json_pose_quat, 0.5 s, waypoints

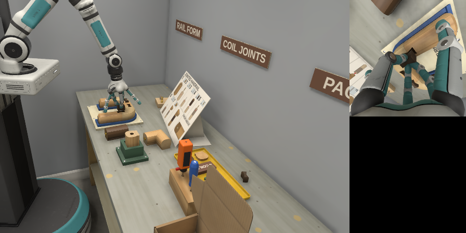R 496 138 892, 12 0 -99, -38 92 -4, 10, tips 0 -13 146, 89 -29 146, 7 11 146, -7 10 145, -99 -32 140. Base. Camera 706 -1211 1520, 6 89 -45, 100 -3 7
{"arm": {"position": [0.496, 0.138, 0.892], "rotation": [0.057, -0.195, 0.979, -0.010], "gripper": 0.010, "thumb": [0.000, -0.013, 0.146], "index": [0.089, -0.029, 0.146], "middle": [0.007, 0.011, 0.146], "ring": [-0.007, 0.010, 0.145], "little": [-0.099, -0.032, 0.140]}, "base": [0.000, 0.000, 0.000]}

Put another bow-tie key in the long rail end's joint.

{"arm": {"position": [0.496, 0.137, 0.870], "gripper": 0.000, "thumb": [0.000, 0.002, 0.137], "middle": [0.006, -0.003, 0.139], "ring": [-0.006, -0.001, 0.140], "little": [-0.100, -0.033, 0.140]}}
